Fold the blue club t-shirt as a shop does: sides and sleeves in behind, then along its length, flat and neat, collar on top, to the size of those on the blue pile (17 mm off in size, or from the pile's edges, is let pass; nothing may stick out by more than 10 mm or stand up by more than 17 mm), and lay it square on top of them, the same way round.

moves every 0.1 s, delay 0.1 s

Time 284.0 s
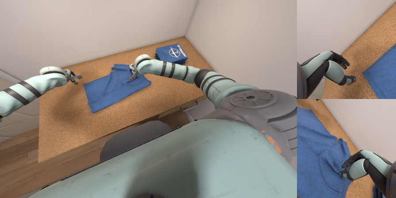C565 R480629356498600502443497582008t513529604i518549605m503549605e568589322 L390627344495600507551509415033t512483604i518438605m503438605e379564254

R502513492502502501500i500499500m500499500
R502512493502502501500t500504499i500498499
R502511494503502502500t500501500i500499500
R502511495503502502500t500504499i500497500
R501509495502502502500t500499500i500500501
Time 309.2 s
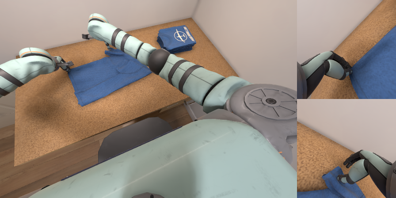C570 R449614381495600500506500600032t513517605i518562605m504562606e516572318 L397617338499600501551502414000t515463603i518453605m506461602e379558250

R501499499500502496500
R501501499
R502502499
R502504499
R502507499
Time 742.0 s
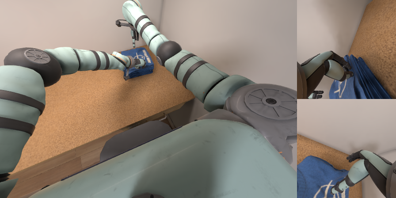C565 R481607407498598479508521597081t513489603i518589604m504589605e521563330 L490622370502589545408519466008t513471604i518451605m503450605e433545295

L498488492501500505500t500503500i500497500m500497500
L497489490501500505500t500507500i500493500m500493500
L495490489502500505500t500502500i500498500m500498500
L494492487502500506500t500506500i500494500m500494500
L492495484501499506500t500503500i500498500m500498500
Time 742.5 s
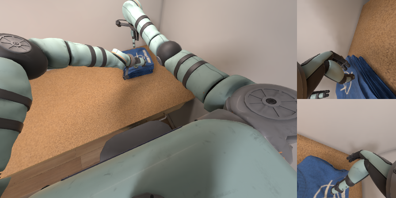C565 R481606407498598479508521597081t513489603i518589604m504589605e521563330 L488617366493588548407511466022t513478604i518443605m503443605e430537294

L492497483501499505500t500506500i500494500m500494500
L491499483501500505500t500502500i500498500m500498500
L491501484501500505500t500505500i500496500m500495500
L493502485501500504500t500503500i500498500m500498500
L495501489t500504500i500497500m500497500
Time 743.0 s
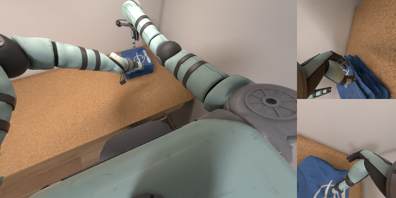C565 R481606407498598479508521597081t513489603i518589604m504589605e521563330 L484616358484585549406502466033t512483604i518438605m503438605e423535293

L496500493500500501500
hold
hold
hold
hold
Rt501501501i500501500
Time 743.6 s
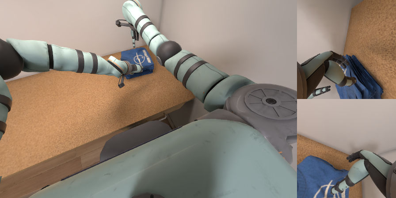C565 R481606407498598479508521597081t513489603i518589604m504589605e521563330 L482617355482585550406500466040t512487604i518435605m503435605e421535292

Rt519513503i501507497m500504499
Rt543537496i502517491m500514497
Rt548561480i504522485m500530489
Rt525574464i504522483m500528487
Rt495564464i503518483m500519488
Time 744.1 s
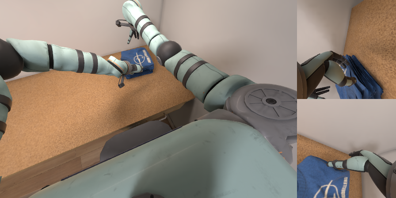C565 R481606407498598479508521597063t563534594i520607594m503612599e521563330 L482617355482585550406500466040t512487604i518435605m503435605e421535292

Rt481540476i501510490m500509492
Rt487515492i500503497m500507493
Rt494504499i499490507m501500500
Rt500499501i498471512m500481511
Rt501498502i498458505m500458512
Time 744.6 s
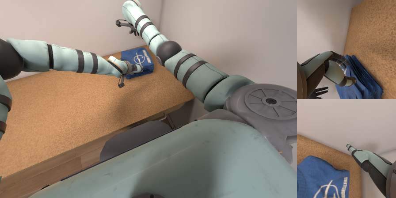C565 R481606407498598479508521597024t551584564i522616587m504626588e521563330 L482617355482585550406500466040t512487604i518435605m503435605e421535292

Rt503496502i499463496m500454504
Rt503497502m500467494
Ri500492495
Ri500497498m500494496
hold
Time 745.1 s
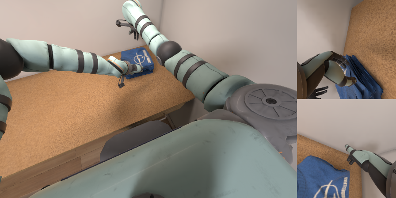C565 R481606407498598479508521597000t554581567i520568588m504572594e521563330 L482617355482585550406500466040t512487604i518435605m503435605e421535292

R501499497
R501500496501499499500
R501502494502498498500
R502505491504497496500
R503508489505495495500
R503509488506494494500
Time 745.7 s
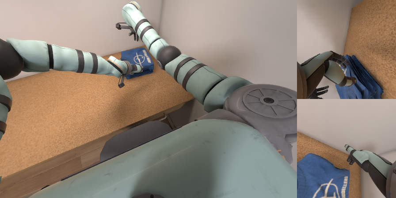C565 R482608405502598483506517598000t554580567i520568588m504571593e522569328 L482617355482585550406500466040t512487604i518435605m503435605e421535292

R503510487506494494500
R502511486506494494500
R502511487506495493500e510518493
R502510489506495494500e510515494
R502508490505495495500
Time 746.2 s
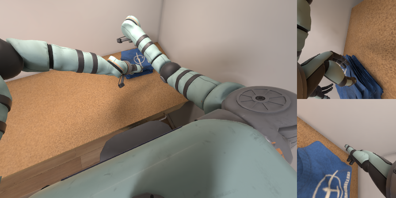C565 R483615399515599495496505600000t554580567i520568588m504571593e527582323 L482617355482585550406500466040t512487604i518435605m503435605e421535292

R502505492503497497500
R501503495502498498500
hold
hold
hold
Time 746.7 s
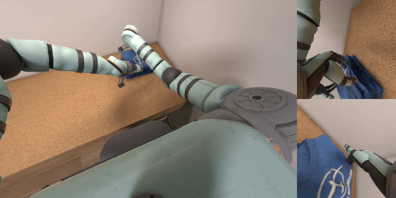C565 R484618397521598502491500600000t554580567i520568588m504571593e530587320 L482617355482585550406500466040t512487604i518435605m503435605e421535292

hold
hold
R501498500
hold
R500498499
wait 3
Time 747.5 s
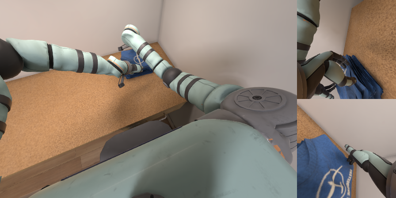C565 R484618397521598502491500600000t554580567i520568588m504571593e530587321 L482617355482585550406500466040t512487604i518435605m503435605e421535292

R500499499
R500500499
R500502498
R500504498
R500504499
R500504499
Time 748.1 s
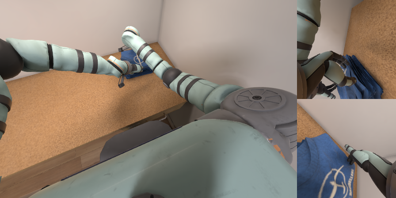C565 R484620397521598502491500600000t554580567i520568588m504571593e530587320 L482617355482585550406500466040t512487604i518435605m503435605e421535292

R501504498
R500503498
R500503499
R500504499
R500504499
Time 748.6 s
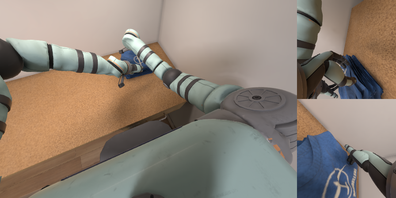C565 R484623397521598502491500600000t554580567i520568588m504571593e530588320 L482617355482585550406500466040t512487604i518435605m503435605e421535292

R500503498
R501503498
R501504499
R500503499
hold
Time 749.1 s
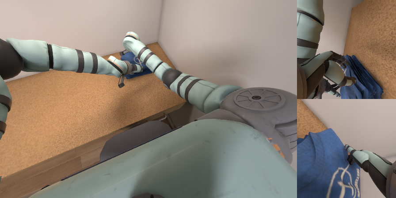C565 R484626397521598502491500600000t554580567i520568588m504571593e530588320 L482617355482585550406500466040t512487604i518435605m503435605e421535292

R500499498
hold
Rm501500501
hold
hold
Rm500499500
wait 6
R500499499
R500500499
R500501499
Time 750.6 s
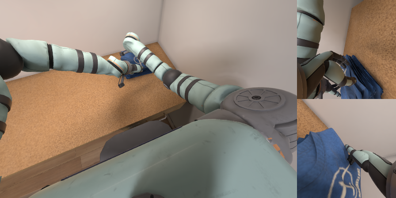C565 R484627397521598502491500600000t554580567i520568588m504570594e530588320 L482617355482585550406500466040t512487604i518435605m503435605e421535292

R500502498m500500499
R500501498
R500501499
hold
Rm500501501
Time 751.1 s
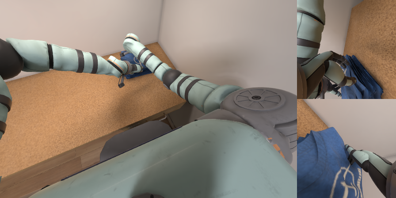C565 R484628397521598502491500600000t554580567i520568588m504570592e530588320 L482617355482585550406500466040t512487604i518435605m503435605e421535292

Ri499500501
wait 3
Rm500500501
hold
R501498498i501500500
R501496498499501501500
R501493499498502501500
R500490500498502502500
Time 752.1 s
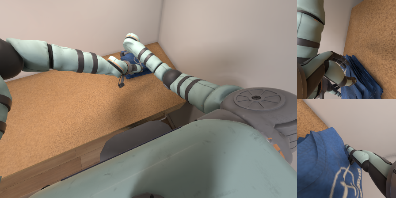C565 R484627397520598502491500600000t554580567i519568588m504571593e530588320 L482617355482585550406500466040t512487604i518435605m503435605e421535292

R500486500497502503500
R500484500497503503500
R500483501497503503500
R499482503496503503500
R499482504496504504500
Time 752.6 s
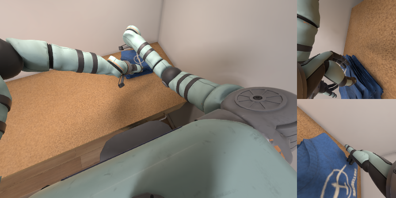C565 R484621398515599496496505600000t554580567i520568588m504571594e529586321 L482617355482585550406500466040t512487604i518435605m503435605e421535292

R499483504496504504500
R499484505496503504500
R498485506497503504500
R498486507497504503500
R498486507496504503500
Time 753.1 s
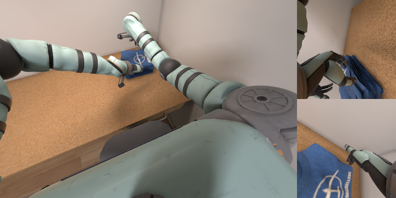C565 R483613401507599487502513599000t554580567i520568588m504571594e525578325 L482617355482585550406500466040t512487604i518435605m503435605e421535292

R498488507497503504500
R499489507498503503500
R499491506498503502500
R499493504498502502500
R500495502499501502500
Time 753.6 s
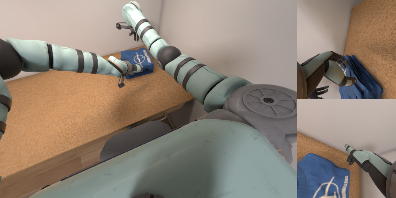C565 R482607406500598481508519598000t554580567i520568588m504571594e522566329 L482617355482585550406500466040t512487604i518435605m503435605e421535292

R500496500
hold
R501498498500500500500
hold
hold
